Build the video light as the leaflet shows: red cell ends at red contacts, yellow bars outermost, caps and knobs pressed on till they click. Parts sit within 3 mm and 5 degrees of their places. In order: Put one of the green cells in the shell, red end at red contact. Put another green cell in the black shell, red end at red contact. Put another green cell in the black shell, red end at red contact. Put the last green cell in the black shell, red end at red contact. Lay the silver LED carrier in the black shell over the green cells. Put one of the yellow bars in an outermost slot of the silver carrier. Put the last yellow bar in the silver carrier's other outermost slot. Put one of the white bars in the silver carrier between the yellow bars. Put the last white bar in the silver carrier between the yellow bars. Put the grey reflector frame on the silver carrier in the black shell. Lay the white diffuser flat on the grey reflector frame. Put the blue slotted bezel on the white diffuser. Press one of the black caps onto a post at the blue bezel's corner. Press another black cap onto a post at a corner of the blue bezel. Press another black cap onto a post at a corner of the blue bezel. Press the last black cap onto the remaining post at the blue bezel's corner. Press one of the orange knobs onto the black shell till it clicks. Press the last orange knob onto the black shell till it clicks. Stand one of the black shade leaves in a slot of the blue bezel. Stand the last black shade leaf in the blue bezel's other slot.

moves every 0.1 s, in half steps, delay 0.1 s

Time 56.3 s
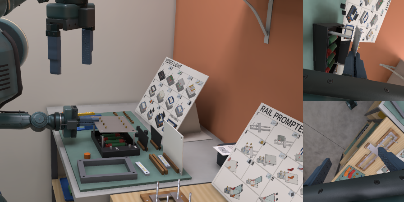C516 R461550468500600499537501593110e421525413 L459635634595506532505400502002e336620594

L506512492
L505514495
L503512497500500498500
L502512500
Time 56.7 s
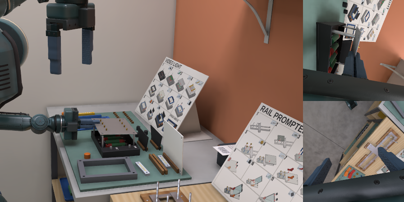C516 R461550468500600499537501593110e421525413 L460638634595505531505400502002e336620597

L500512500
hold
L500502500
hold
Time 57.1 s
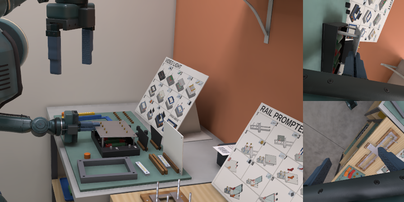C516 R461550468500600499537501593110e421525413 L460640633595505531505400502002e336620598

hold
L500506500
L500514500
hold
hold
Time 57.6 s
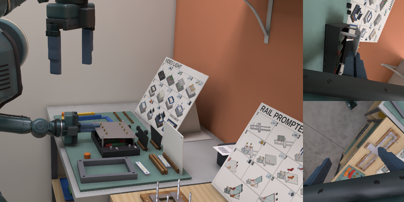C516 R461550468500600499537501593110e421525413 L460641633595505531505400502002e337620599

hold
L500500500500500500528
hold
hold
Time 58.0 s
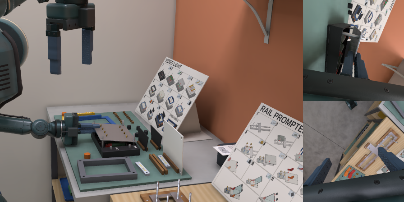C516 R461550468500600499537501593110e421525413 L460642633595505531505400502010e337620600

hold
hold
hold
L498500499
L484500494
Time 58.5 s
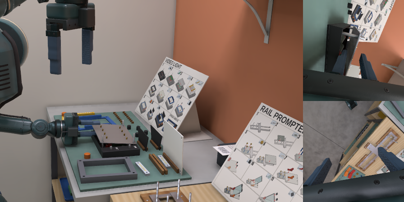C516 R461550468500600499537501593110e421525413 L460642633595505531505400502030e337620600

L473498490
L468498489
L473496490
L484500494
